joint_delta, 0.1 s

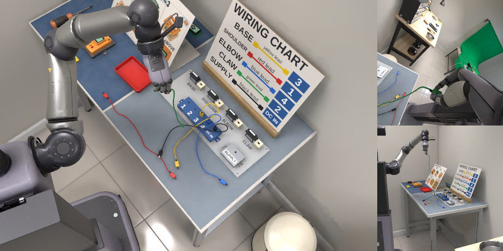R joints 118 14 -135 92 -154 98 -133, 74 -462 466, 0 -2 -100, -100 8 -1, 2, tips 12 29 104, 13 51 105, 6 37 54, -8 36 48. Torso joints 810. Base. Camera -395 -319 1286, 38 -18 -91, -38 -93 2

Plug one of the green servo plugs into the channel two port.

R540571474485484480531498t501504499i500496499m500500501r500499502 B500500500
